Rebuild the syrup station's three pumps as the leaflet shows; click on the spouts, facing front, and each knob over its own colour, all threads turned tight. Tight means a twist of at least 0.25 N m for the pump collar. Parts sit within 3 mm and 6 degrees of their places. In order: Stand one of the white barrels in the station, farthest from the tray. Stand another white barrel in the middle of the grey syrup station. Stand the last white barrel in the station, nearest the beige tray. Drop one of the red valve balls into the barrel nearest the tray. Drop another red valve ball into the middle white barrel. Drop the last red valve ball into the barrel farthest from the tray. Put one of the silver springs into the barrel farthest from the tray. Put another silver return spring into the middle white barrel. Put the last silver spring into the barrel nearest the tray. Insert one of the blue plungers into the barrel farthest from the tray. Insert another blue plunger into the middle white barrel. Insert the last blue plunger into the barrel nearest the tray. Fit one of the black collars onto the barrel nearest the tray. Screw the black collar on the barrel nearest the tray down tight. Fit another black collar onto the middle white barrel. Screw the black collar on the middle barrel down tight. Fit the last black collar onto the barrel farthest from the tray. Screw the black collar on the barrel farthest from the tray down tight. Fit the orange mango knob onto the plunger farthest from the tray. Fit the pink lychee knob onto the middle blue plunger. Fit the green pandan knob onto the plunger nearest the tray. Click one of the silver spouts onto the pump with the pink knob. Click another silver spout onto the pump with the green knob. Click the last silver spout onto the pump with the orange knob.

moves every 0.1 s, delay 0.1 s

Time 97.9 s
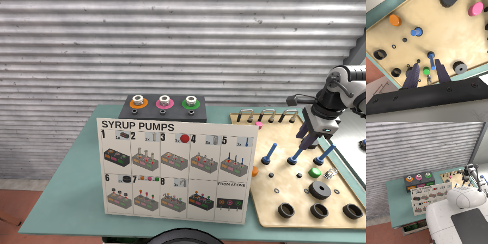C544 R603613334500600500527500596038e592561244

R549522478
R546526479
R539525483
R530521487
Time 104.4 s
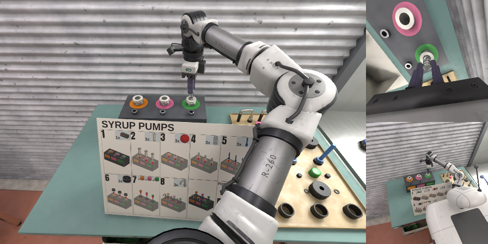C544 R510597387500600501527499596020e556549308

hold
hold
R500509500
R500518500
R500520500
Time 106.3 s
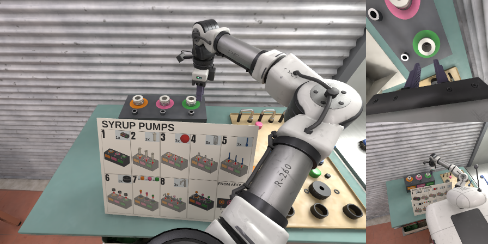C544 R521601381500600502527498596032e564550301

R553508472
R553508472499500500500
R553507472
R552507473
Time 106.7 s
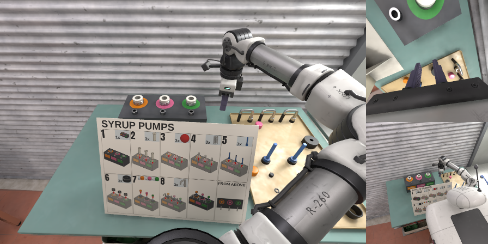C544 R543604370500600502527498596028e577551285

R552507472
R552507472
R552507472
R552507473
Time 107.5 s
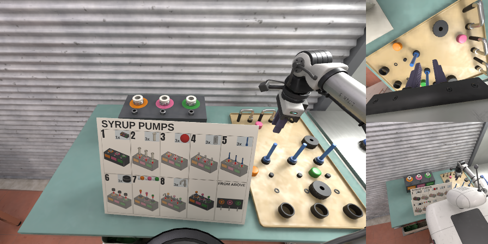C544 R586609347499600501527499596028e589556256

R545507476
R536505481
R521503489
hold
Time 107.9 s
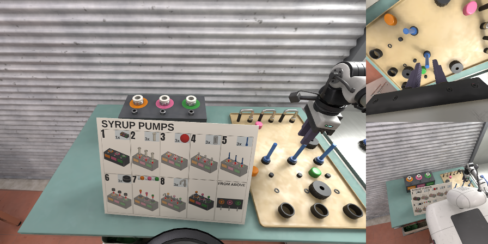C544 R604612338499600501527500596028e591559248

hold
hold
hold
R500509500
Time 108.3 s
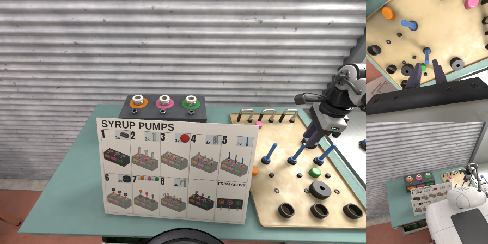C544 R606612337500600500527500596028e591559247

R501519500
R501524500
R501521500500500500472
R500512500
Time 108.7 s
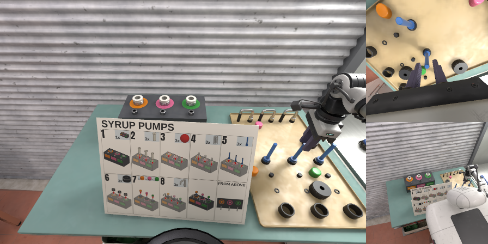C544 R607619337500600500527500596028e592562247

R500505500
hold
hold
hold
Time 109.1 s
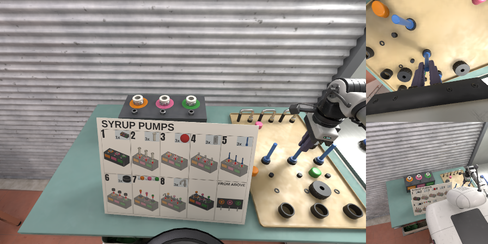C544 R607622337500600500527500596011e592564247

hold
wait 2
R499483500
R496467501
R486460504
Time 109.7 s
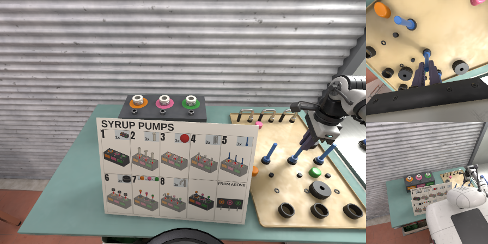C544 R606617337500600501527500596010e592563247

R474465508
R461474514
R452482517
R448486518
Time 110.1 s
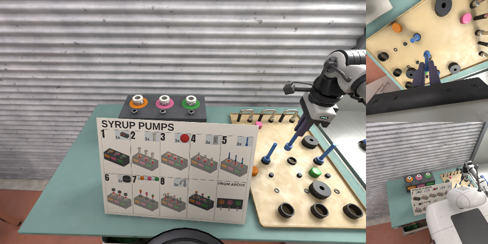C544 R594605341500600501527499596010e590555249

R447487518
R448487518
R447487518
R448487518500500500500
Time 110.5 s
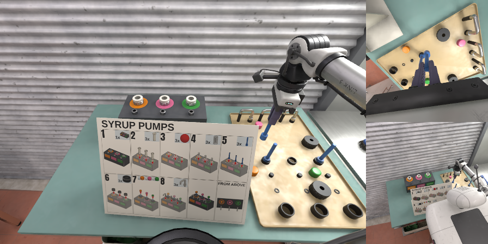C544 R573599348500600500527500596010e587550257

R448487518
R448487518
R447487518
R448487518e486499534
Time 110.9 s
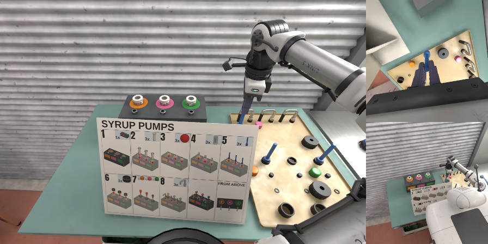C544 R551594355500600500527500596010e582546269

R448487518e484501536
R448487518
R448488518
R447488518
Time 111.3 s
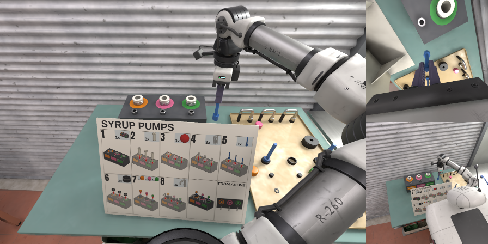C544 R530588363500600500527500596010e575544283

R447490518
R449492518
R451493517
R456494515
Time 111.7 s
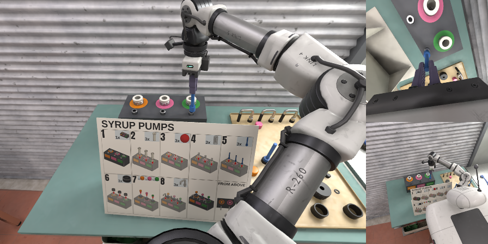C544 R509584370500600500527500596010e563541297

R459496514
R456496515
R450496517
R446497518
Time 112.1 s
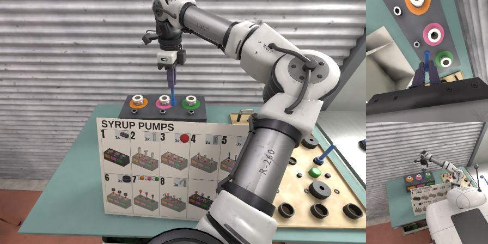C544 R490583376500600500527500596010e550540307

R446498518
R447499518
R448499518
R454499516
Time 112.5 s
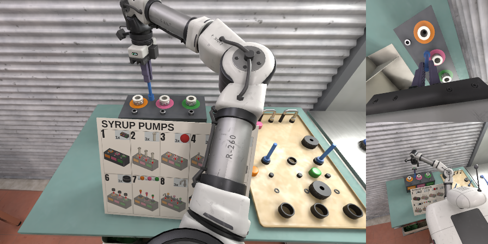C544 R468582383501600500527500596010e531541318

R464500512
R480500507500500501500
hold
hold
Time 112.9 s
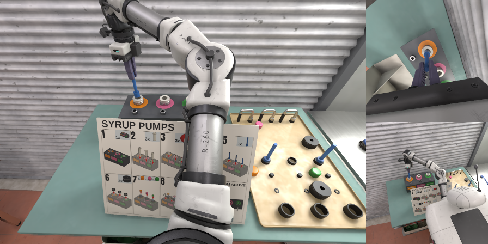C544 R456582388500600500527500596010e516542323

hold
hold
hold
R500501501
R500503502
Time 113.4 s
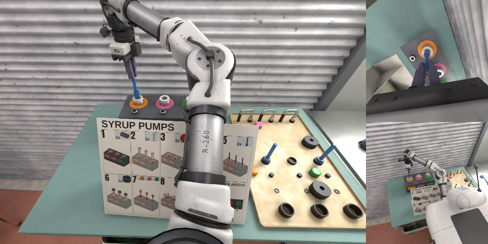C544 R456582388500600500527500596010e516543323

R499507501
R500509500
R500506500
R500502500
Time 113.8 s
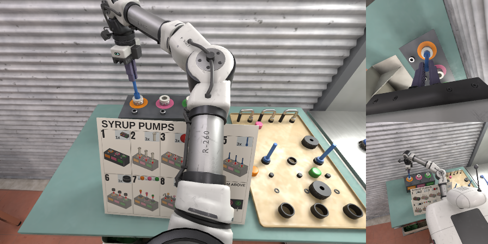C544 R456585388500600500527500596010e516544323

hold
hold
R500509500
R500518500
R500524501
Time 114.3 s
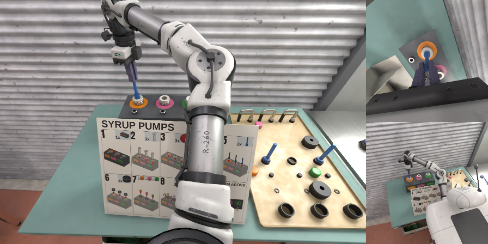C544 R456586388500600500527500596010e517544323

R500523500
R500518500
R501513500500500500518
R501507501
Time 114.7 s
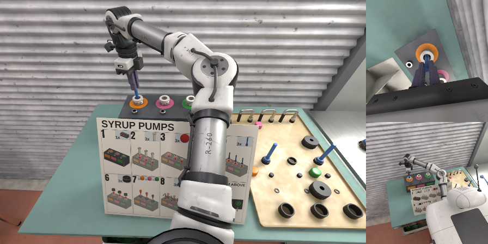C544 R455595388500600500527500596010e519548324

hold
hold
hold
hold
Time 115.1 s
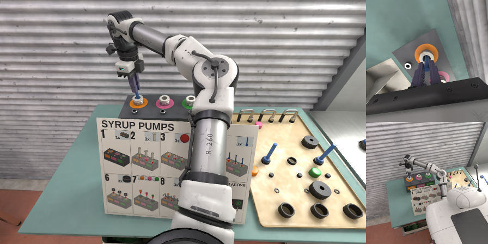C544 R456597388500600500527500596020e520549325

hold
hold
R502485499
R506472497
R518473491
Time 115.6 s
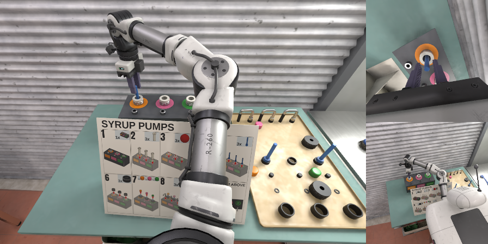C544 R456595388500600500527500596028e519548324

R533487486
R545500482
R551508480500500500500
R553511479
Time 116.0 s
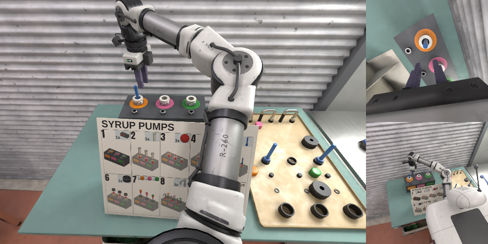C544 R468588383500600500527500596028e531544319

R554512478e550506476
R554512478e549514476
R554512478e546514473
R553511478e542510469
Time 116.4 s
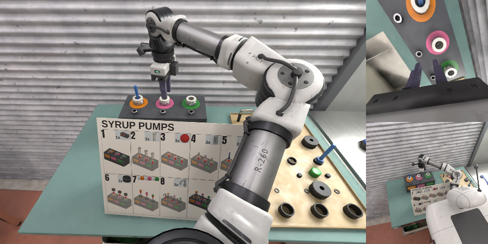C544 R490593374500600501527500596028e552546309

R553511478
R553511478
R554512479
R553512479
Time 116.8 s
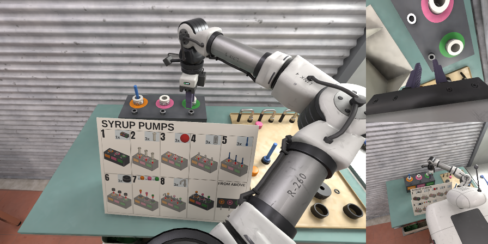C544 R511597365499600501527500596028e569550296

R553511478
R553511478500500499500
R554511478e520501459
R553512478e517500459
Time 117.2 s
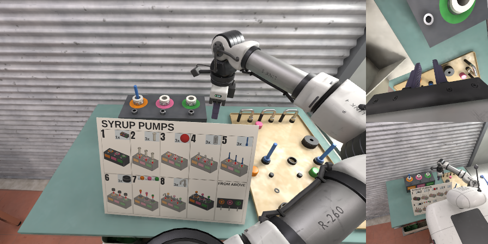C544 R533602357500600501527499596028e581554279

R553511478e515505462
R553512478
R554512478
R553511478
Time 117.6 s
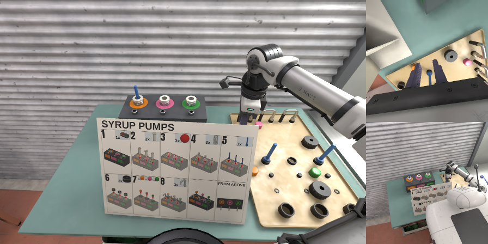C544 R555607348500600501527499596028e588556263

R552510479
R545509482
R536508485
R521505491
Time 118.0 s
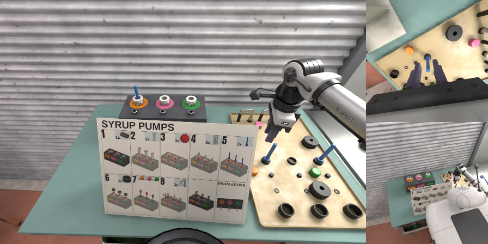C544 R576611339500600501527499596028e591561250

hold
hold
hold
hold
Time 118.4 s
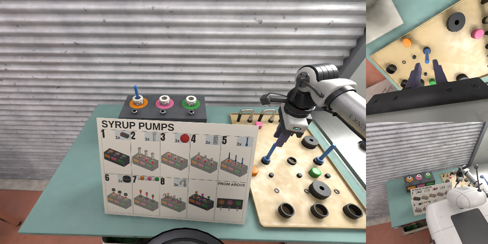C544 R581612337500600501527499596028e592562247

R500509500
R500519500
R501523500
R501520500
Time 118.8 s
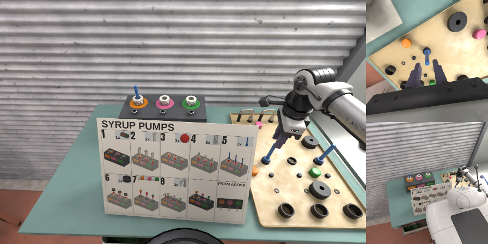C544 R581616337500600501527499596028e592563247

R500512500
hold
hold
R500500500499500500472
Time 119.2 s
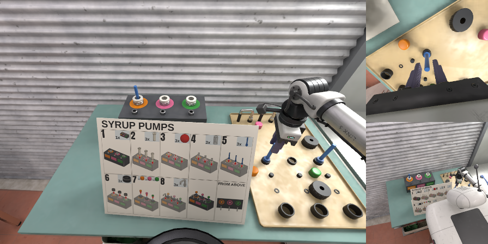C544 R581621337500600501527499596028e592566247

hold
R500501500
hold
hold
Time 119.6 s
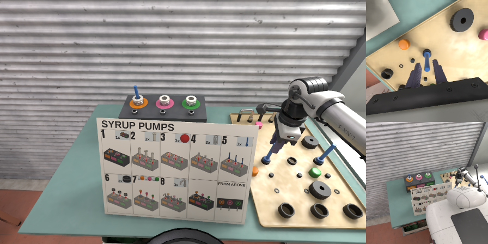C544 R581622337500600500527500596027e592566247

hold
hold
hold
R500483501
R497467502
